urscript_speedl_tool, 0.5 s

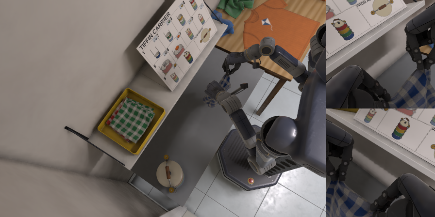R 191 1176 616, -22 95 -24, -94 -14 30, 0, tips 14 38 125, 26 46 124, 6 50 125, -10 43 56, -22 42 51. L 124 1177 517, 10 96 25, 61 14 -78, 0, tips 15 -39 126, 25 -51 126, 2 -49 124, -10 -43 56, -22 -42 51. Base. Camera 1484, -12 93 34, 99 13 0

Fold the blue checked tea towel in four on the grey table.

speedl(in_tool([0.003, 0.001, 0.001, 0.00, 0.00, 0.00]), a=5) # right
rq_move(255) # right
set_thumb([0.000, 0.000, 0.000]) # right
set_index([0.000, 0.000, 0.000]) # right
set_middle([0.000, 0.000, 0.000]) # right
set_ring([0.000, 0.000, 0.000]) # right
set_little([0.000, 0.000, 0.000]) # right
speedl(in_tool([-0.003, 0.001, -0.001, 0.00, 0.00, 0.00]), a=5) # left
rq_move(255) # left
set_thumb([0.000, 0.000, 0.000]) # left
set_index([0.000, 0.000, 0.000]) # left
set_middle([0.000, 0.000, 0.000]) # left
set_ring([0.000, 0.000, 0.000]) # left
set_little([0.000, 0.000, 0.000]) # left
set_base([0.000, 0.236, 0.003])
